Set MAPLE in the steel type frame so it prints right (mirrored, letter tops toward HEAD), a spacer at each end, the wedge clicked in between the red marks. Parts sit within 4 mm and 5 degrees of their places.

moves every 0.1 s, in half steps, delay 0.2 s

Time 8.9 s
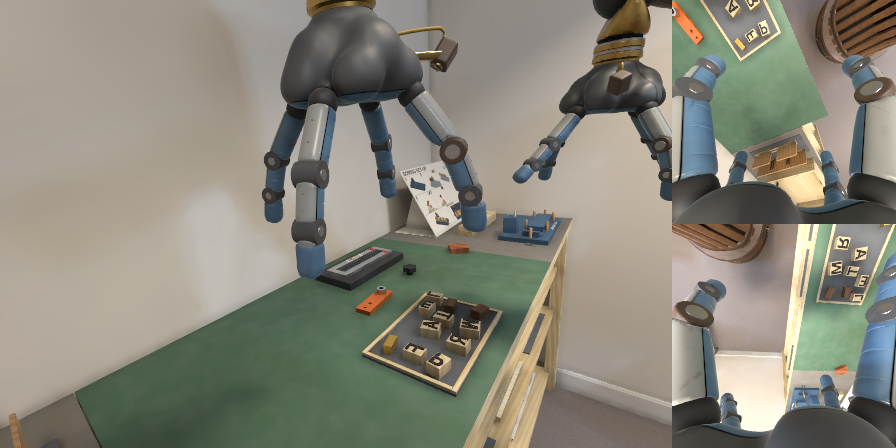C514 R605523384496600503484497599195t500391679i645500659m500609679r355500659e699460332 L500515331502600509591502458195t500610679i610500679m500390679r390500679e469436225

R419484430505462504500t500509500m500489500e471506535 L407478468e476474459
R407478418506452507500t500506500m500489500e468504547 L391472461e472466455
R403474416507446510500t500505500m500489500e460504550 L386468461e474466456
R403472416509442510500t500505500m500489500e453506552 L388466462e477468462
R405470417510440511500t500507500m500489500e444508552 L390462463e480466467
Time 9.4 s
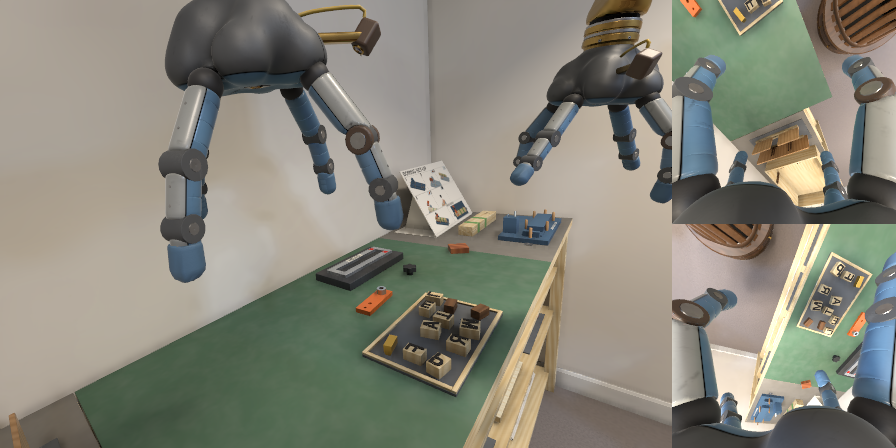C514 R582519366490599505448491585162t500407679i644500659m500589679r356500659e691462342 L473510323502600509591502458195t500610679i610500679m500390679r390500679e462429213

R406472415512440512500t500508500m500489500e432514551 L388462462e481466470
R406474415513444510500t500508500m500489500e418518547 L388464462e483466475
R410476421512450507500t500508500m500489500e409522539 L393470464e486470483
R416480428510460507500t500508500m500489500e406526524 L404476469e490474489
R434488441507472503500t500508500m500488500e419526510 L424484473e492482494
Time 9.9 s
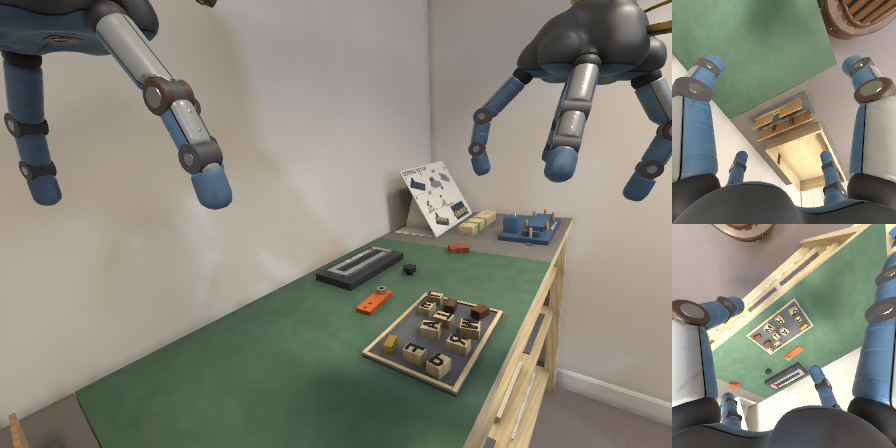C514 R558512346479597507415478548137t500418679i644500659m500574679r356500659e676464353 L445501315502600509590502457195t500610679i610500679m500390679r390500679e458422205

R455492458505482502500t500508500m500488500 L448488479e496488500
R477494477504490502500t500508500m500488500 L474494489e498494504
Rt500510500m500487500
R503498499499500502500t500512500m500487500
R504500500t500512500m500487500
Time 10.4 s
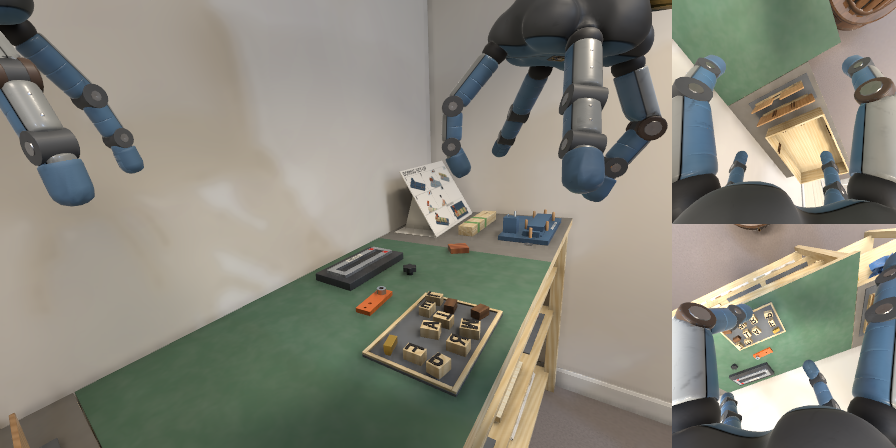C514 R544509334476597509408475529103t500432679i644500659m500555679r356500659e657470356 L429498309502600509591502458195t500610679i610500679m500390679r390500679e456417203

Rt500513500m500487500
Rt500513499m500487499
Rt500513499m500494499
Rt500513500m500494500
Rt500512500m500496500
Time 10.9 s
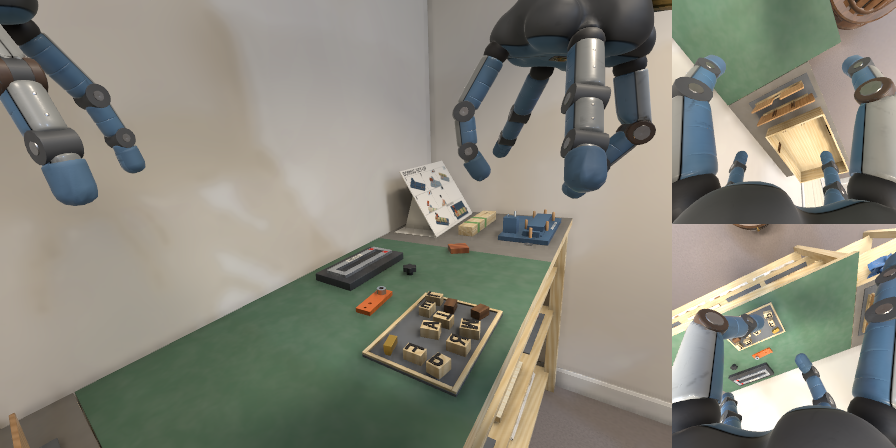C514 R544509335476597508408474529067t500451679i644500659m500537679r356500659e658470356 L430498310502600509591502458195t500610679i610500679m500390679r390500679e456417203

Rm500499500
Rt500507497i500500499m500487495r500500499
Rt500503500i502500498m500499500r498500498 B502494501
Rt500505498i501500499m500492497r499500499 B505485503
R503500503t500512496i499500500m500485493r501500500 L503498503 B509474505
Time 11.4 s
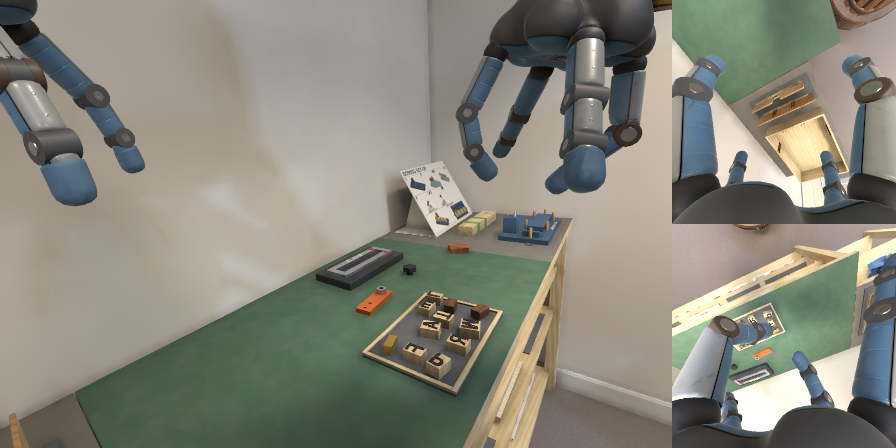C514 R544509335476597508408474529041t500467677i642500661m500528677r358500661e658470357 L430498310502600509591502458195t500610679i610500679m500390679r390500679e456417204

Rt500498501i504500496m500503501r496500496 B513465506
Rt500496503i505500496m500509504r495500496 B516456508
Ri505500496r495500496 B519449509
Ri505500496r495500496 B520445510
B521443510
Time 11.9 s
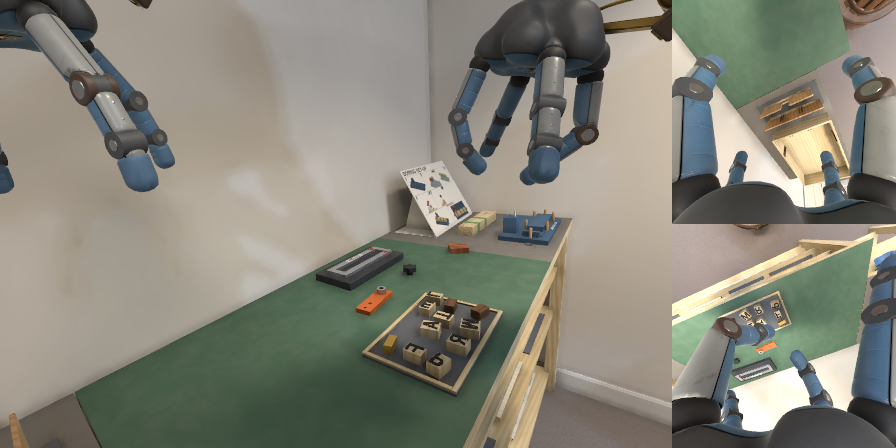C514 R547509352475597508407474527042t500468678i643500661m500529678r358500661e660469373 L433498324502600509592502460195t500610679i610500679m500390679r390500679e461417216

Ri502500498r498500498 B521443511
B521444511
B519448510
Rr497500497 B517453508
Ri503500497 B514461507
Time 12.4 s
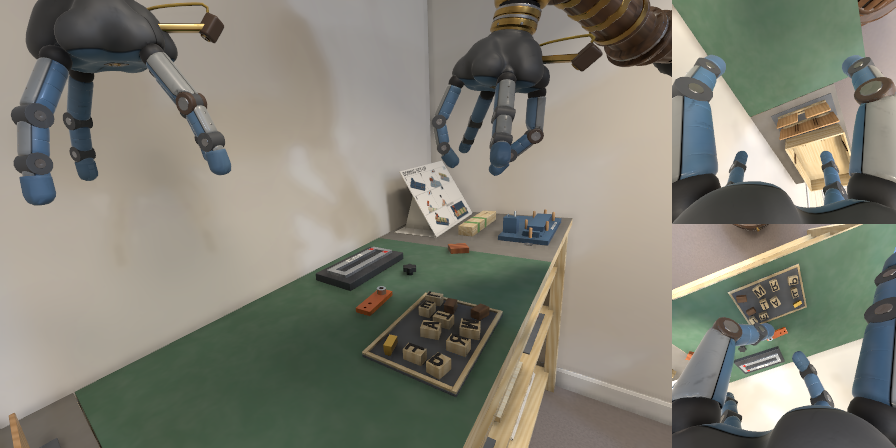C514 R551510384475597506406474523046t500467679i644500660m500532679r356500660e663470413 L439498351501600509593502464195t500610679i610500679m500390679r390500679e472417246

B511469505
B507479504
B504490502
hold
hold
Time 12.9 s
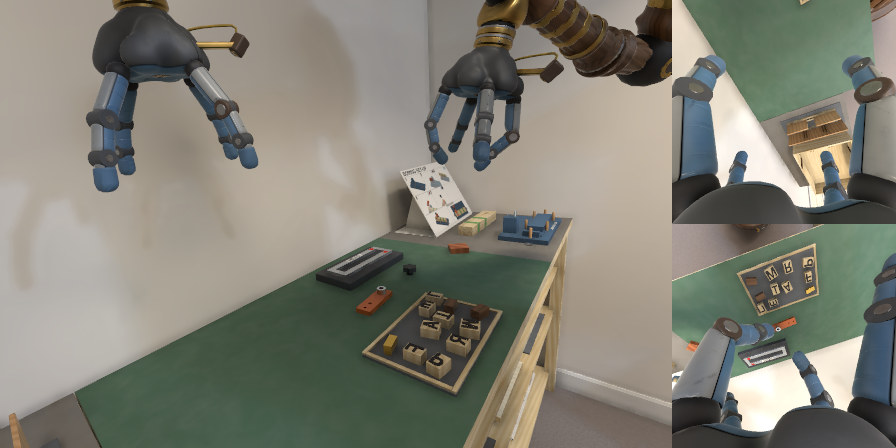C514 R553510398475597506406474521046t500467679i644500660m500532679r356500660e664470429 L441498364501600508594502466195t500610679i610500679m500390679r390500679e476417258

hold
hold
hold
hold
hold
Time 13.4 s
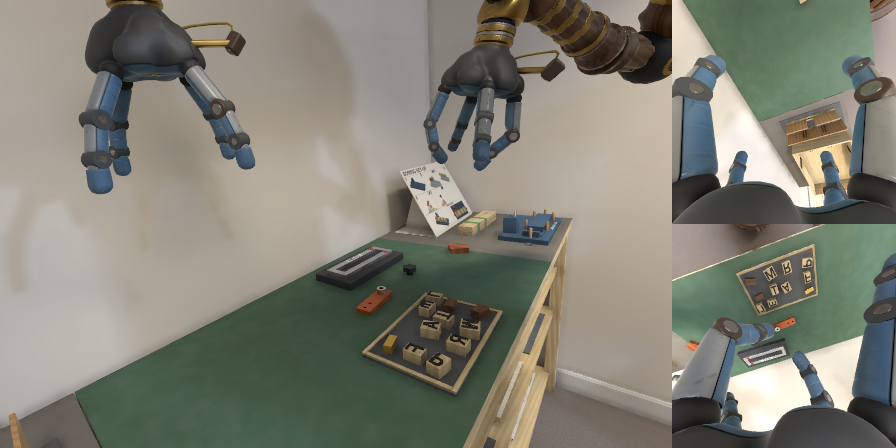C514 R552509397475597506406474521046t500467679i644500660m500532679r356500660e664470429 L440498362501600509594502466195t500610679i610500679m500390679r390500679e476417258

hold
hold
hold
R501504498 L503502499
R503514499e495516498 L503514499e499516508
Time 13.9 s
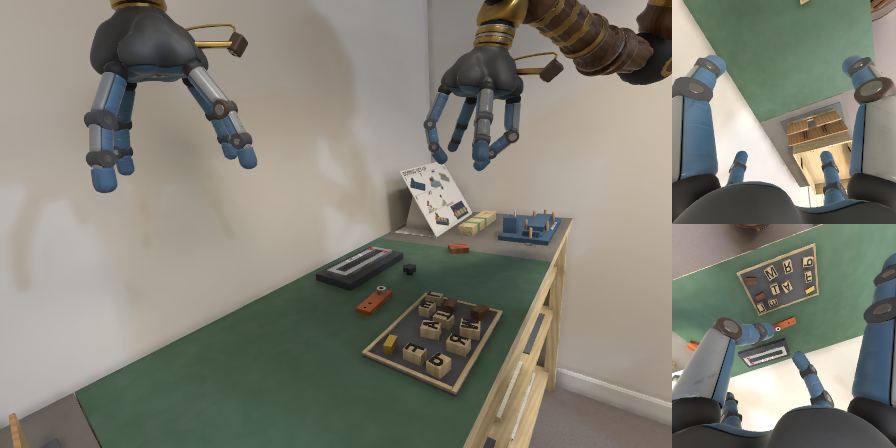C514 R552509398475597506406474521046t500467679i644500660m500532679r356500660e664470429 L441498363501600509594502466195t500610679i610500679m500390679r390500679e476417259

R504526500e494532499 L503526499e499530506
R502538501e496542500 L503538499e499540506
R502548501e499542497 L502546501e500544509
R503550499e499542497 L503550499e502546510
R503544497e496542498 L503544499e501544507
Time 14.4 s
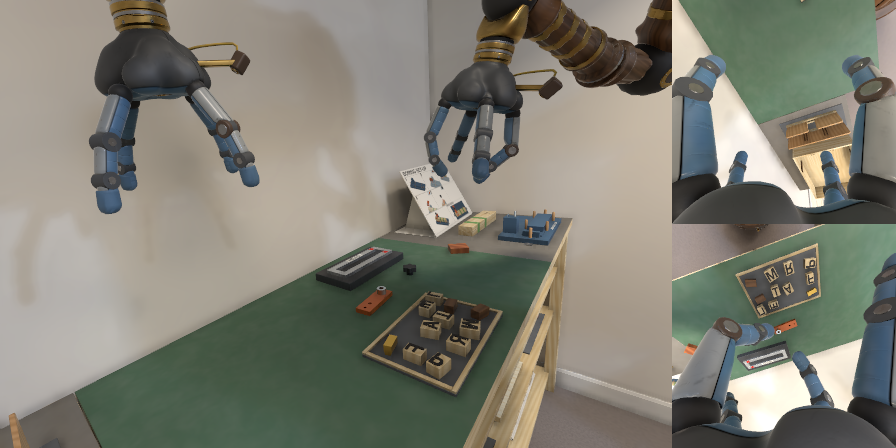C514 R552518398475597506406474521046t500467679i644500660m500532679r356500660e664477429 L440507363501600509594502466195t500610679i610500679m500390679r390500679e476426259

R503538497e496542498 L503538499e499542506
R503538499e495542498 L503536499e499540506
R503540499e495542498 L503538499e499540506
R501540498e494542499 L503538499e499540506
R501538498e494542499 L503538499e499540506
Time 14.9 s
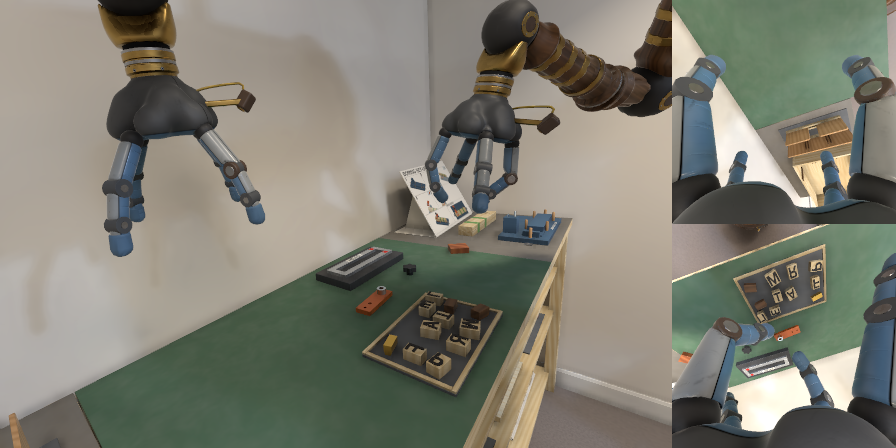C514 R552530397475597506406474521046t500467679i644500660m500532679r356500660e665488429 L440519363501600509594502466195t500610679i610500679m500390679r390500679e477437259

R503536499e496542498 L503536499e499540506
R503538499e496542498 L503536499e499540506
R503540499e496542498 L503538499e499540506
R503538499e496542498 L503538499e499540506
R503534499e494542499 L503534499e499538506
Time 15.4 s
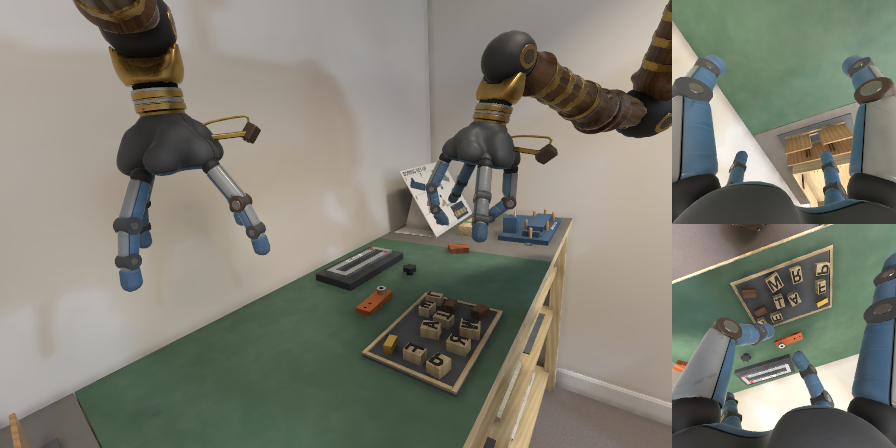C514 R552540397475597506406474521046t500467679i644500660m500532679r356500660e665497429 L440529363501600509594502466195t500610679i610500679m500390679r390500679e477446259

R503526499e491542500 L503524499e498534505
R503514499e491528500 L503512499
hold
hold
hold
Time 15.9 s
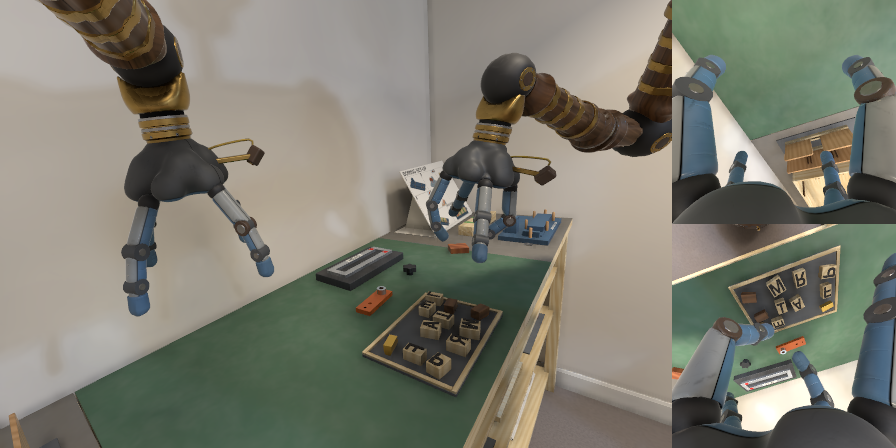C514 R552547397475597506406474521046t500467679i644500660m500532679r356500660e664507429 L441536363501600509594502465195t500610679i610500679m500390679r390500679e476455259

hold
R502502501500498500500
R511516505502488496500
R521534511505476493500
R530560517506462487500e513478525
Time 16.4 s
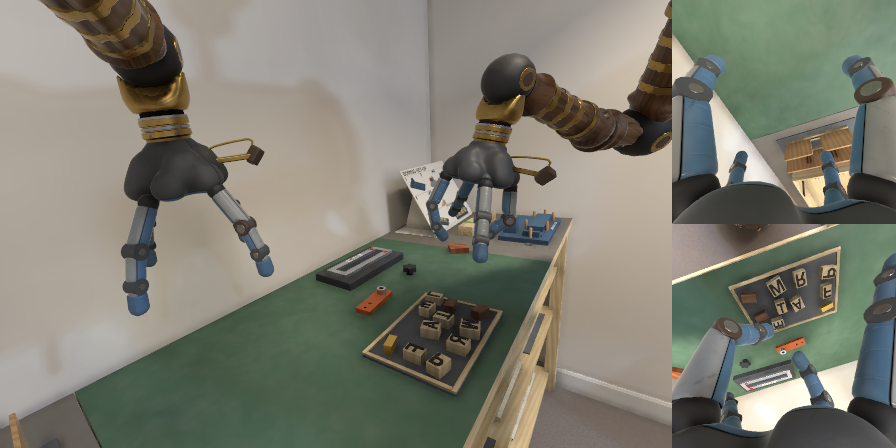C514 R553548398475597506405475519046t500467679i644500660m500532679r356500660e664507429 L441536363501600509594502466195t500610679i610500679m500390679r390500679e476455259

R535582520504450480500e510488513
R535594520503444477500e503500499
R531596518501444477500e495506491
R525588513500450480500e492516479
R518574508498456484500e492522473
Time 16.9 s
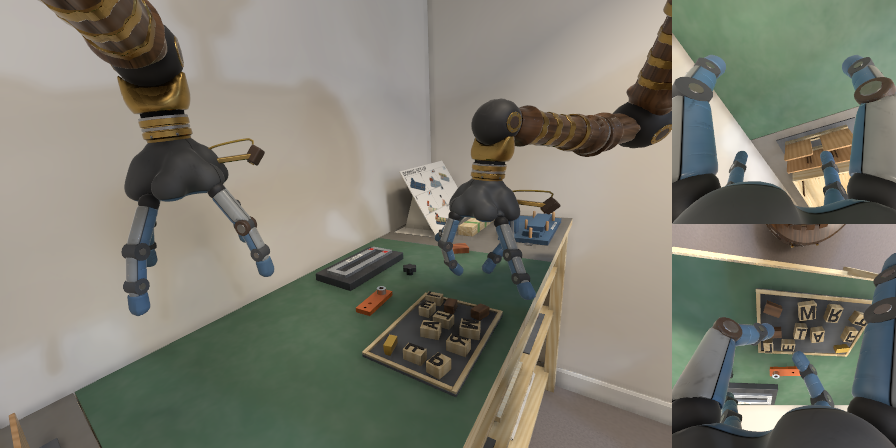C514 R561568402490599502403490476046t500467679i644500660m500532679r356500660e667503434 L441536363501600509594502466195t500610679i610500679m500390679r390500679e476455259

R514554504500468491500e491516481
R508534501500478496500e494510484
R504516500e495508487
Re496506494
hold
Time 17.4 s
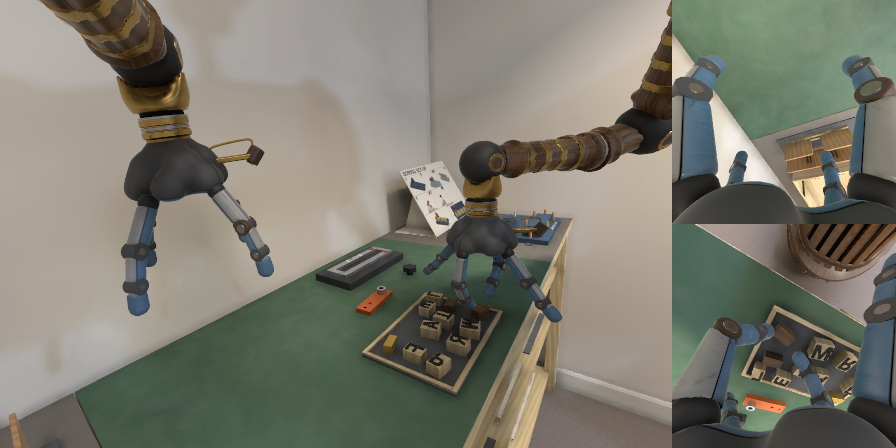C514 R565584404500600499416500446046t500467679i644500660m500532679r356500660e666506429 L441536363501600509594502466195t500610679i610500679m500390679r390500679e476455259

hold
R502500501
hold
R503508499
R503524499500498500500
R503526499e497508486
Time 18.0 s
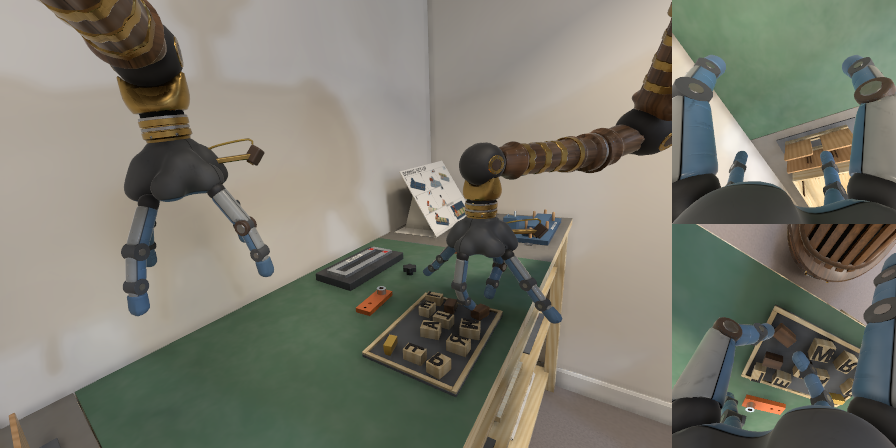C514 R565585405500600500415500447046t500467679i644500660m500532679r356500660e667507428 L441536363501600509594502466195t500610679i610500679m500390679r390500679e476455259

R501514498e503518469
Re506524457
Re505524454
R503498499502500501500e503524453
Re501522452
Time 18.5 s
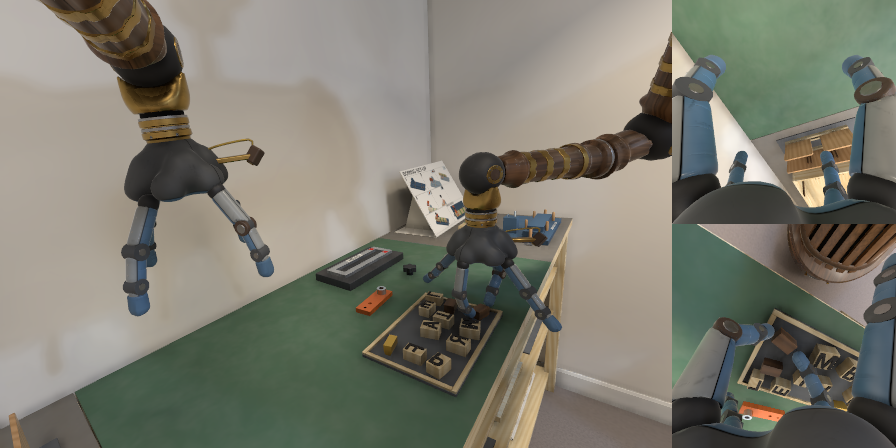C514 R565589405500600499416500446046t500467679i644500660m500532679r356500660e668511420 L441536363501600509594502466195t500610679i610500679m500390679r390500679e476455259

Re499522454
Re496520455
Re496518455
Re495518456
Re492516457
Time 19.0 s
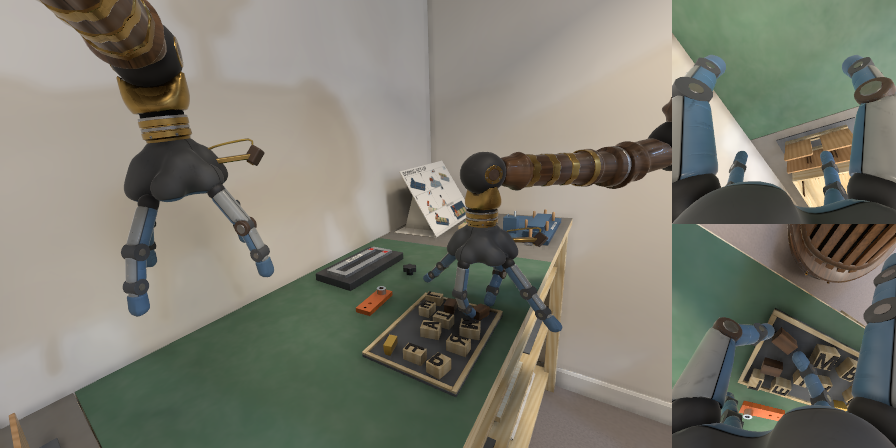C514 R565589405500600500416500446046t500467679i644500660m500532679r356500660e670515410 L441536363501600509594502466195t500610679i610500679m500390679r390500679e476455259

Re492516457
Re492514459
Re491514461
Re491512461
Re488512462
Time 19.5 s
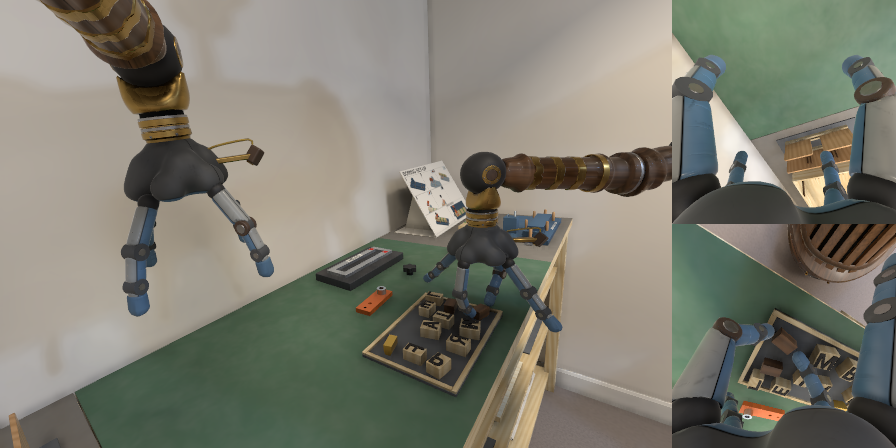C514 R565589405500600500416500446046t500467679i644500660m500532679r356500660e670519399 L441536363501600509594502466195t500610679i610500679m500390679r390500679e476455259

Re489510465
Re488510467
Re488510467
Re488508468
Re487508470
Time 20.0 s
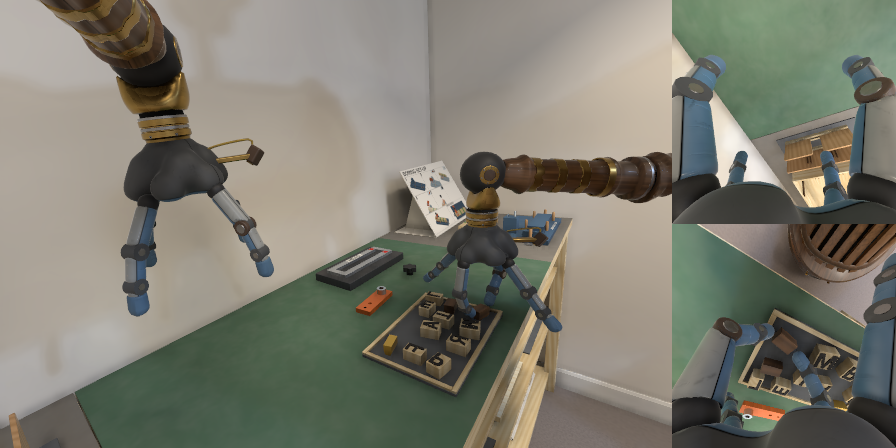C514 R565589405500600500416500446046t500467679i644500660m500532679r356500660e669522390 L441536363501600509594502466195t500610679i610500679m500390679r390500679e476455259

Re487506470
Re486506472 L503498499
Re486506472
Re485506474
Re486504477
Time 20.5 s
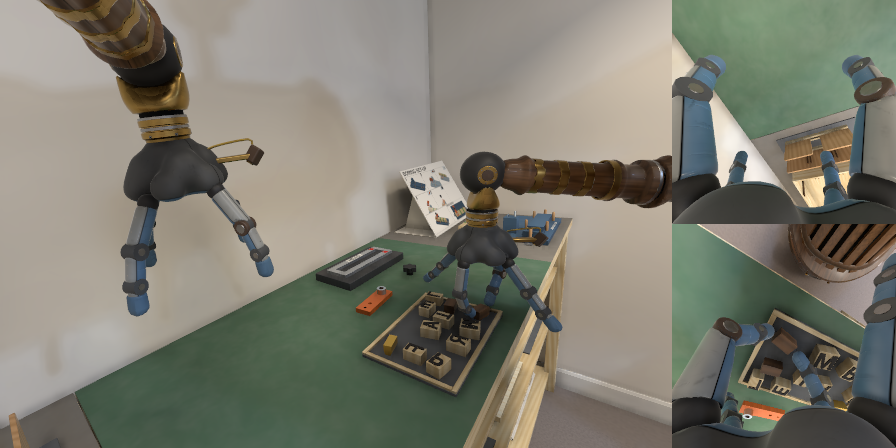C514 R565589405500600500416500446046t500467679i644500660m500532679r356500660e667523380 L441536363501600509594502466195t500610679i610500679m500390679r390500679e476455259

Re486504477
R503500499e486504477
Rt500505500i502500498m500496500r498500498e486504481
R503502499t500506500m500495500
R503506499t500506500m500495500
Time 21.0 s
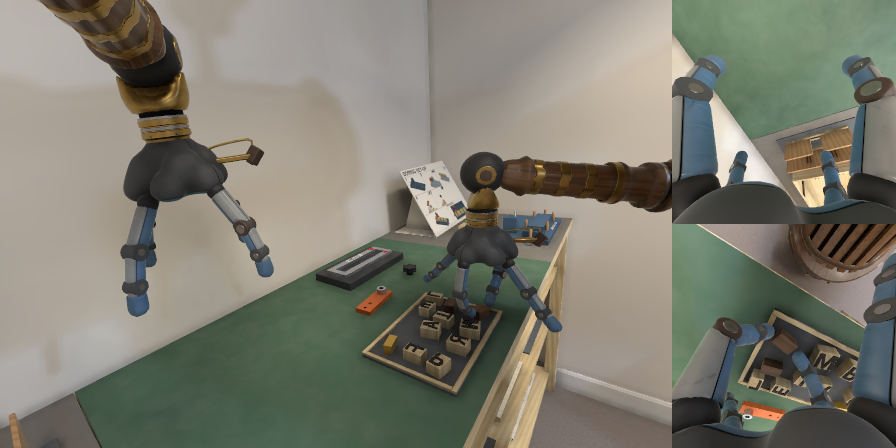C514 R565589404500600500416500446046t500467679i644500660m500532679r356500660e666524375 L441536363501600509594502466195t500610679i610500679m500390679r390500679e476455259

Rt500505500i503500497m500495500r497500497
Rt500503499m500496499
Rt500508496i501500499m500489495r499500499
R502492501t500513493i497500502m500481490r503500502
R502472501t500513493i493500505m500480489r507500505
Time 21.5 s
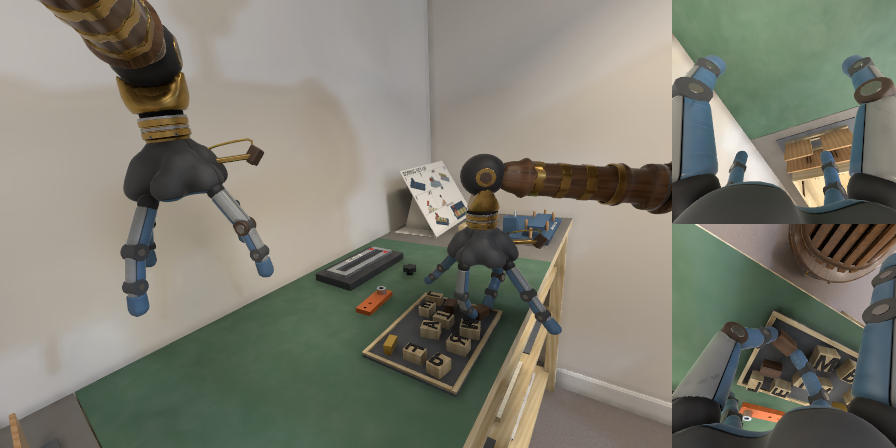C514 R565590404500600500416500446033t500474679i642500661m500527679r358500661e665524374 L441536363501600509594502466195t500610679i610500679m500390679r390500679e476455259

R496452505503506503500t500513493i493500505m500479489r507500505
R480442522508520517500t500514493i496500503r504500503
R461444540514534532500i499500500r501500500
R440456561519542546500i501500499r499500499
R428468575521542553500
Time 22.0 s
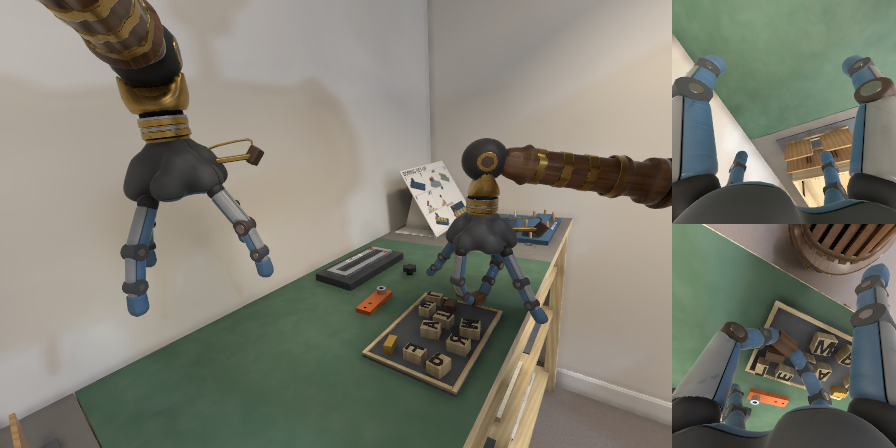C514 R563581407494600503412497452030t500476678i629500671m500525678r371500671e666524374 L440536363501600509594502466195t500610679i610500679m500390679r390500679e476455259

R421478581514540552500
R416484583508538547500
R415490585502536540500
R414492587495534531500i504500497r496500497
R412496586488532519500
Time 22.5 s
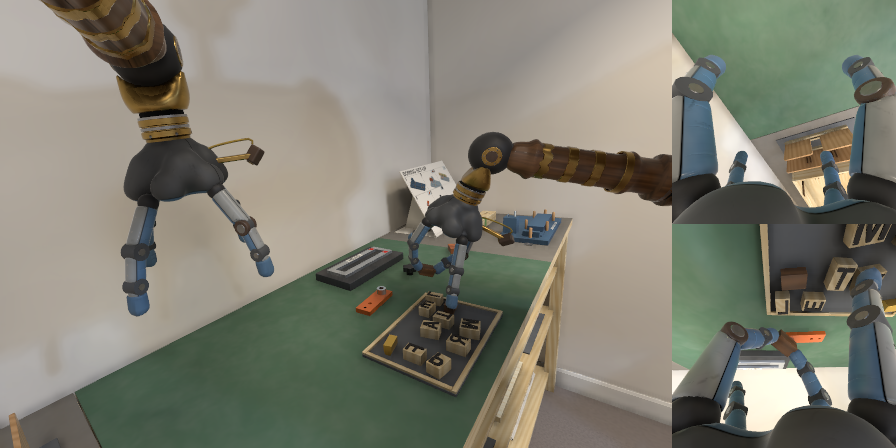C514 R541572427459588525409462485030t500476678i625500674m500526678r375500674e666524371 L441536363501600509594502466195t500610679i610500679m500390679r390500679e476455259

R416498583482532507500
R423498576479530497500
R432498566477528492500
R437502560477526488500
R441504555478526481500e357464553
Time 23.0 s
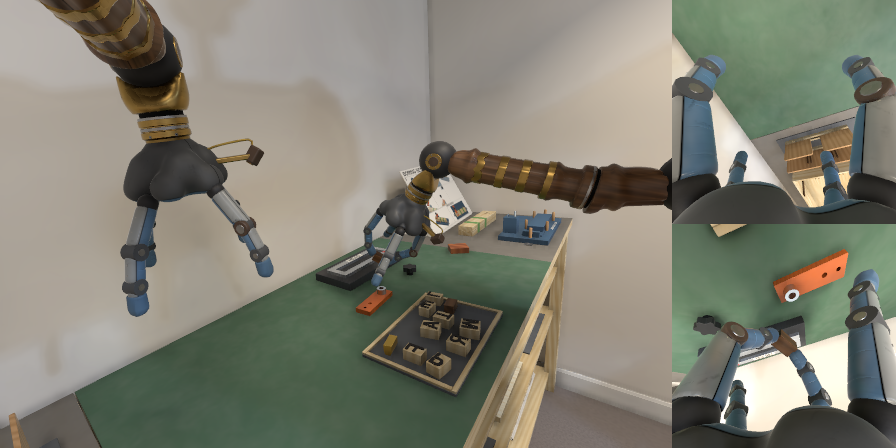C514 R518572450456586527415451519030t500476678i623500675m500526678r377500675e636526375 L440536363501600509594502466195t500610679i610500679m500390679r390500679e476455259

R442504553477526479500e365454570
R448506554477526477500e377444581
R452508549480526476500e386434585
R460510541481524479500e398428578
R470516533484524482500
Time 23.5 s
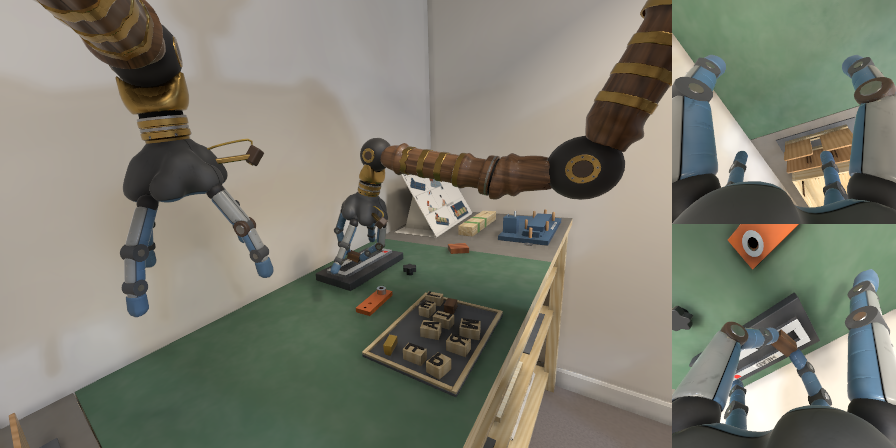C514 R500575466480597514418476551030t500476678i623500675m500526678r377500675e594513395 L440536363501600509594502466195t500610679i610500679m500390679r390500679e476455259

R483522519490518489500
R493524506498510495500
R503518499
R503506499501502503500
Rt500504498m500493497
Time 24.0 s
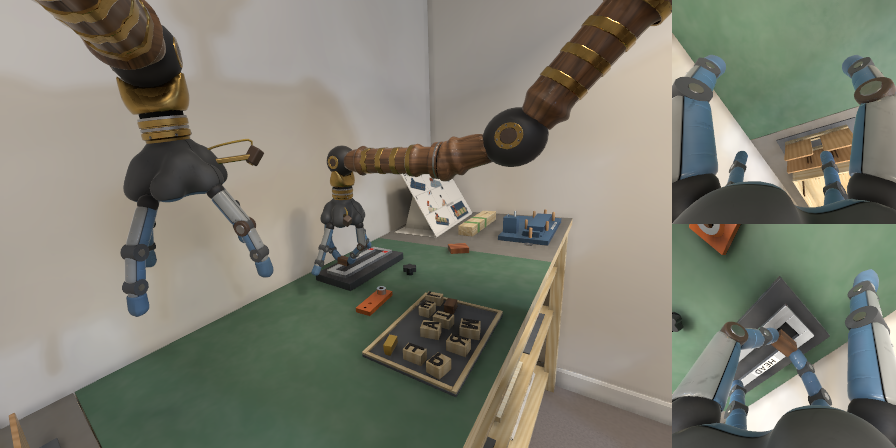C514 R494581472494600506425492566021t500480676i623500675m500520676r377500675e581503404 L440536363501600509594502466195t500610679i610500679m500390679r390500679e476455258

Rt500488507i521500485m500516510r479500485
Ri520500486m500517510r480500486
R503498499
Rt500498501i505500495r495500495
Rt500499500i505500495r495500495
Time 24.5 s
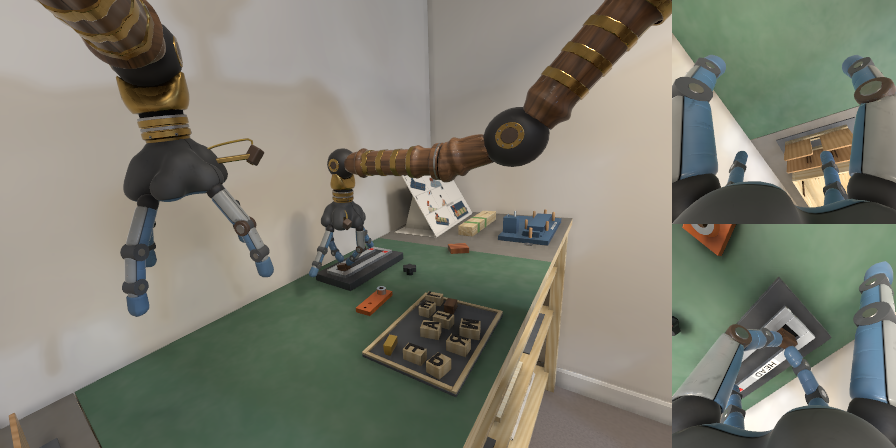C514 R494581473493600506426491567018t500480678i636500666m500518676r364500666e582503404 L441536363501600509594502466195t500610679i610500679m500390679r390500679e476455258

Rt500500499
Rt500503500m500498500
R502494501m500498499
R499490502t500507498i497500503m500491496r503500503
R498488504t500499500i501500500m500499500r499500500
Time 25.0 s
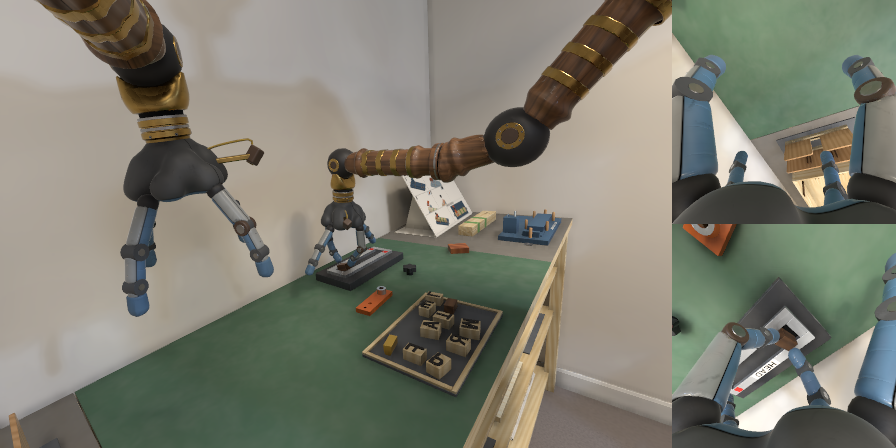C514 R494581472493600506426491566026t500478678i645500658m500523679r355500658e582503404 L441536363501600509594502466195t500610679i610500679m500390679r390500679e476455258

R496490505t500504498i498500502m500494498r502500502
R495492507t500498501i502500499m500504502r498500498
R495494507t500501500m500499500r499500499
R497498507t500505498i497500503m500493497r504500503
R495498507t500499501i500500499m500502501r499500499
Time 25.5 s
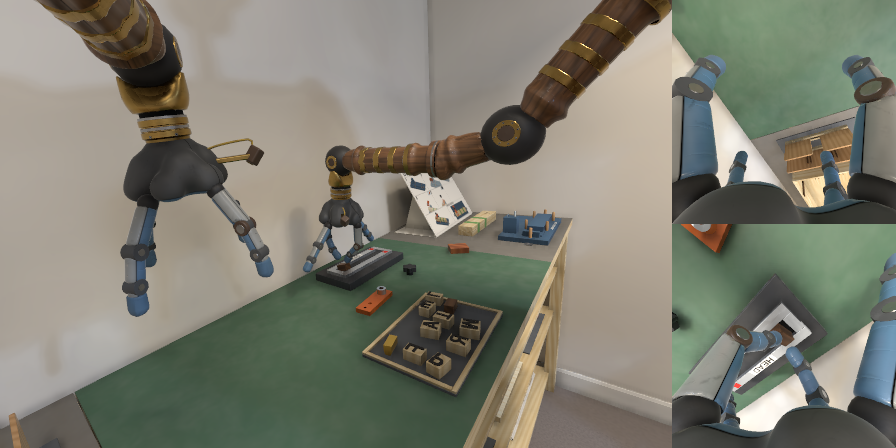C514 R493579474493600506426491566015t500483677i645500659m500517677r356500659e580501405 L441536363501600509594502466195t500610679i610500679m500390679r390500679e476455258

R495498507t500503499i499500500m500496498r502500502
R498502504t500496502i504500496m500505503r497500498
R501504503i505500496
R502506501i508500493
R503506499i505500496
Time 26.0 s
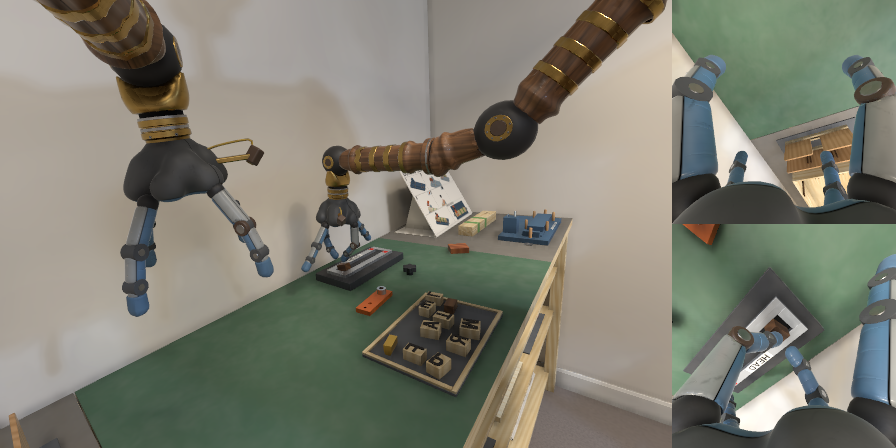C514 R491580475493600506426491566015t500483678i641500662m500517677r355500658e578499407 L440536363501600509594502466195t500610679i610500679m500390679r390500679e476455258

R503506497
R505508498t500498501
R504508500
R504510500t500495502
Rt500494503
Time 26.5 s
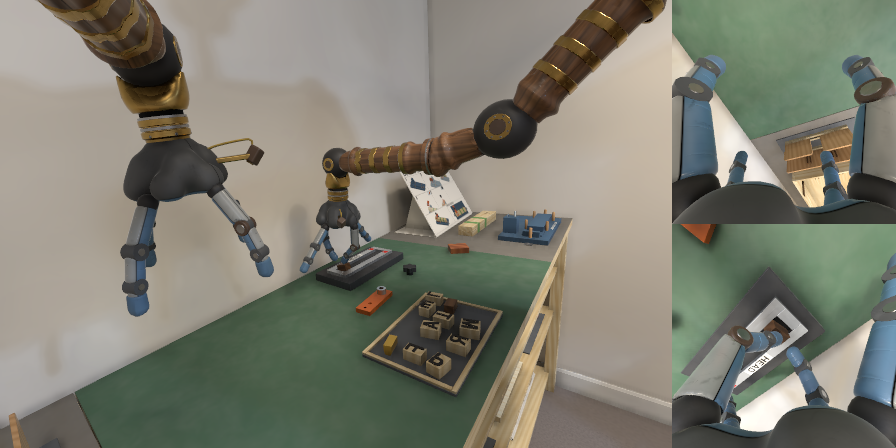C514 R491581476493600506426491566016t500484677i646500657m500519679r354500658e578499407 L441536363501600509594502466195t500610679i610500679m500390679r390500679e476455258

R505508498t500493504
Rt500492505
Rt500491505
Rt500487505m500503500
R505500498497502497500t500480505m500509500
R506492496494504493500t500474504m500512500
R510492493490504489500t500474504
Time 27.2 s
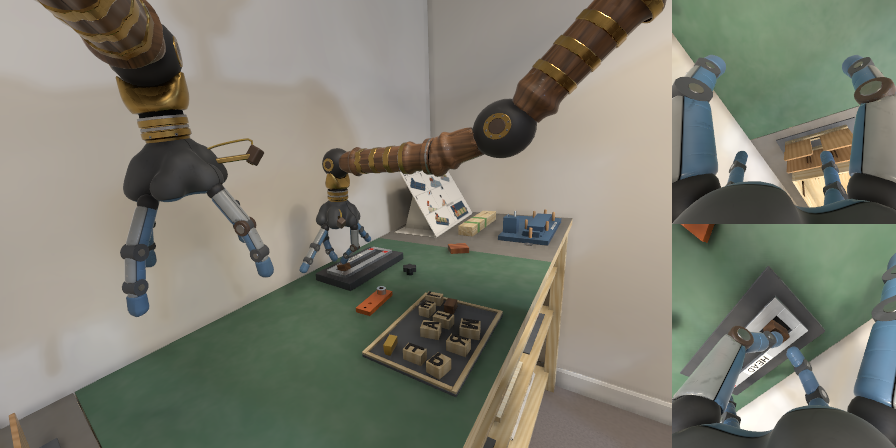C514 R491581476493600506426491567018t500483677i646500657m500521679r354500658e577498408 L441536363501600509594502466195t500610679i610500679m500390679r390500679e476455259

R513498490485502485500
R507496494487500485500t500504499
R506498496489500486500t500511498
R508500497492500492500t500511498
R505502498
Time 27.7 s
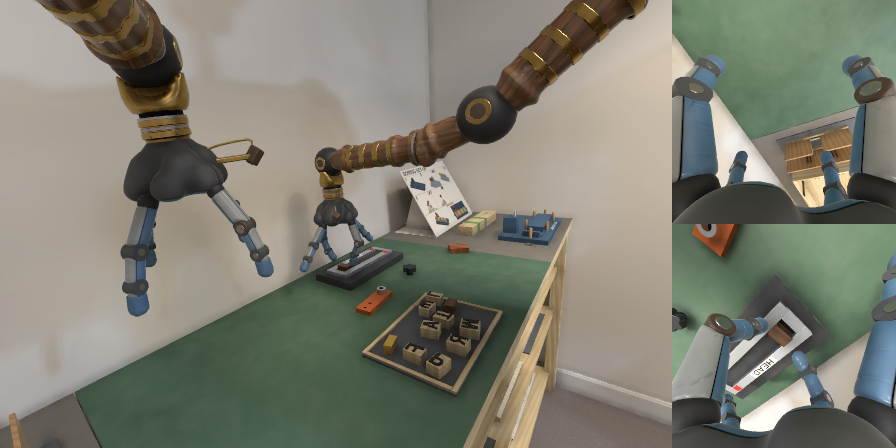C514 R492580474504600496427505568055t500457681i646500657m500532679r354500658e571490413 L440536363501600509594502466195t500610679i610500679m500390679r390500679e476455258

R506508496
R503508497500500500500
R503510497
R504508500
R505504498
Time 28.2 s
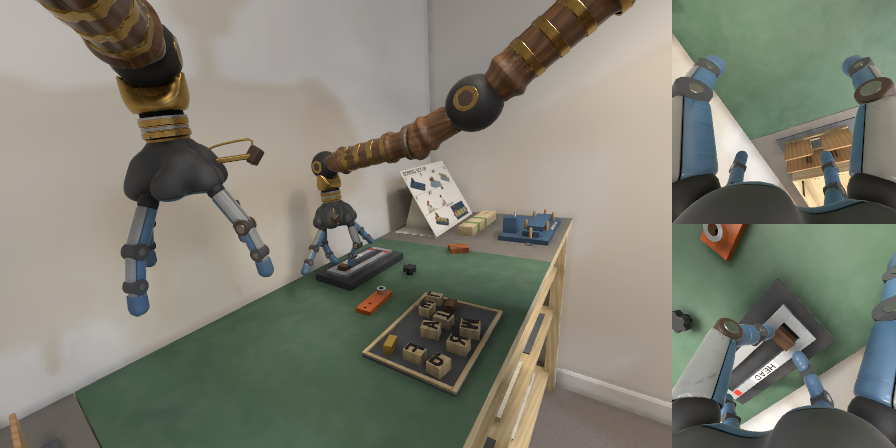C514 R493583474508599493428511568044t500468679i646500657m500532679r354500658e568484417 L441536363501600509594502466195t500610679i610500679m500390679r390500679e476455258

hold
hold
Rt500503500m500499501
R505498498t500503499i499500501m500498499
Rt500506497i495500504m500493497r503500503
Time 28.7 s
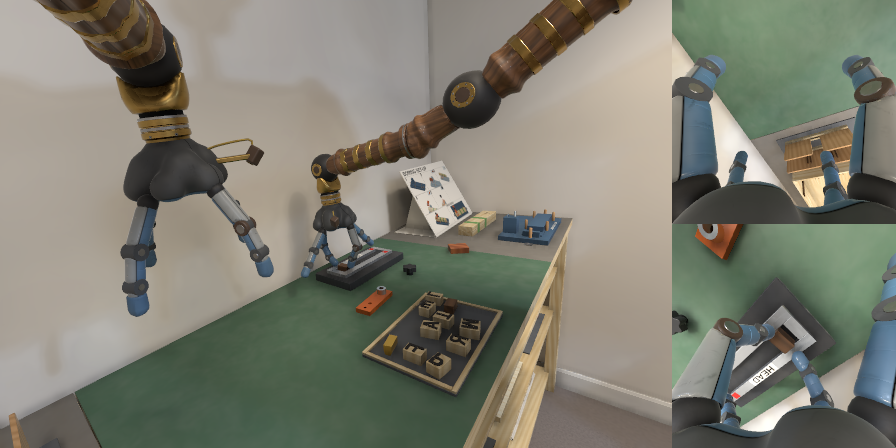C514 R492584474508599493428510568043t500468679i646500657m500531678r354500658e567483418 L441536363501600509594502466195t500610679i610500679m500390679r390500679e476455258

Rt500508496i493500506m500488495r507500506
Rt500506498i492500506m500492497r509500507
Rt500501500i492500506m500498500r508500506
Rt500500501i492500506r507500505
Ri492500505m500500501r507500505
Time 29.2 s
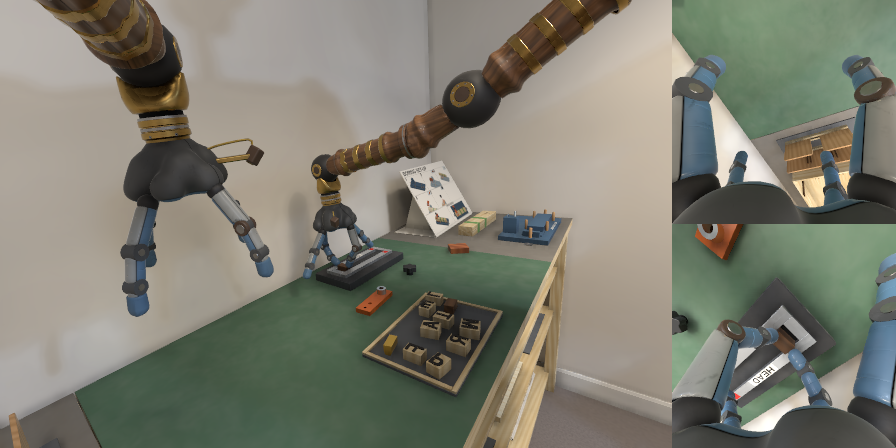C514 R492584474508599493428511568025t500476676i638500664m500521675r362500664e567482418 L441536363501600509594502466195t500610679i610500679m500390679r390500679e476455258

R505496498503500503500t500502500i492500505m500498500r507500505
R506494496506500507500t500503499i493500504m500496498r506500504
R507494494509500510500t500504499i493500504m500495498r505500503
R506494496509500510500t500504499i492500504m500494498r505500503
Rt500503499i492500504r505500503
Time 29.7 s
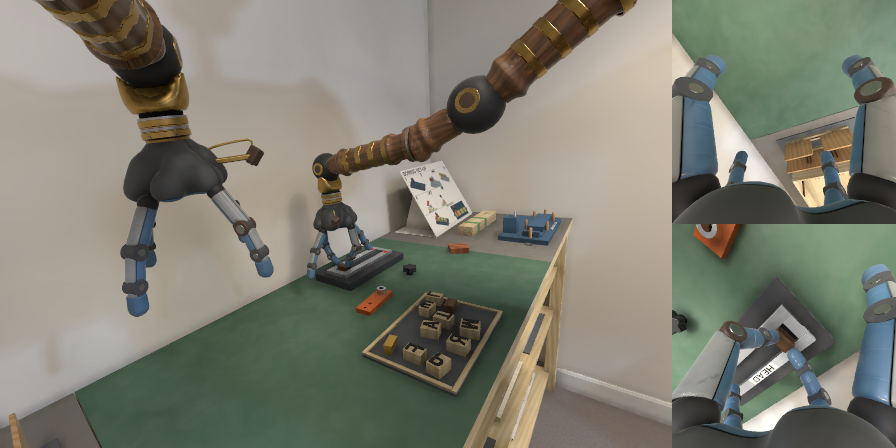C514 R492583474505600496427506568022t500478676i627500671m500520675r371500671e572490413 L440536363501600509594502466195t500610679i610500679m500390679r390500679e476455258

R504498500502500501500t500503499i494500503m500497499r506500503
Ri496500502
Ri497500502r504500502
Rr504500502
Ri498500501r504500502
